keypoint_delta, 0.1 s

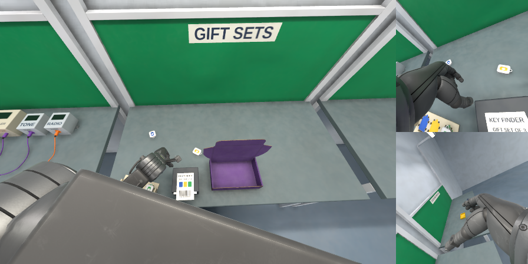R 546 139 123, 32 37 87, 94 -2 -34, 81, tips 13 -10 103, 18 89 104, 3 90 105, -11 90 102, -24 88 86. L -126 613 243, 26 97 0, 40 -11 -91, 26, tips 12 -12 104, 12 -66 106, 5 -37 62, -9 -34 56, -18 -33 50. Base. Head 17 57. Camera 745, 0 84 54, 100 0 0

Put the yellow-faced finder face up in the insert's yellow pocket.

R500500500500500501500500501 L563509563480503480512499497t500501500i500501500m500500500r500500499l500500499 B500500500 E499500
